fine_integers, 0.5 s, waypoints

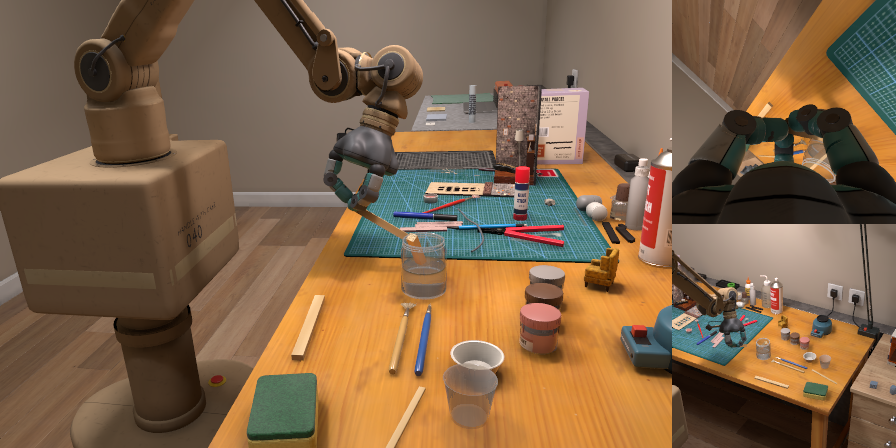R 520 -181 118, -34 -31 -89, 92 8 -38, 7, tips 0 -7 106, 15 8 113, -15 9 113. Camera 688 -1022 388, -21 92 -34, 98 20 -6
52046,-18094,11752,-19658,-22603,7318,665,0,-695,10583,1454,839,11284,-1511,872,11287

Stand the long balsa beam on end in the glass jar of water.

55893,-21980,19739,-12600,-25020,11867,0,0,-655,10616,799,465,10734,-855,498,10685
